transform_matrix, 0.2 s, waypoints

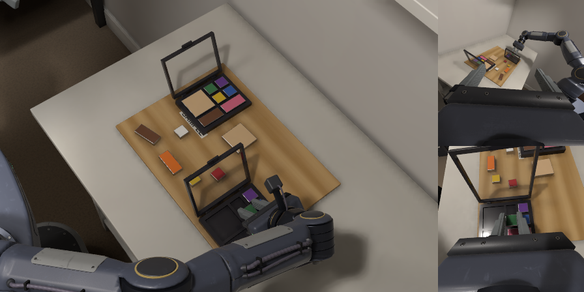R 574 -264 60, -9 68 -72, 99 14 0, 25. L 364 252 321, 47 -84 -26, -80 -53 27, 110. Base. Camera 259 -639 1110, 27 44 -86, 87 -49 3
right matrix: -0.098 0.991 -0.093 0.574 0.716 0.135 0.684 -0.264 0.691 0.000 -0.723 0.060; gripper: 0.025
left matrix: 0.368 -0.803 0.470 0.364 -0.078 -0.530 -0.844 0.252 0.927 0.274 -0.258 0.321; gripper: 0.110
base: 0.000 0.000 0.000

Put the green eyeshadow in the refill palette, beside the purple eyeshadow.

right matrix: -0.097 0.991 -0.091 0.572 0.717 0.133 0.685 -0.254 0.691 0.001 -0.723 0.058; gripper: 0.021
left matrix: 0.367 -0.803 0.470 0.364 -0.078 -0.530 -0.844 0.252 0.927 0.273 -0.257 0.321
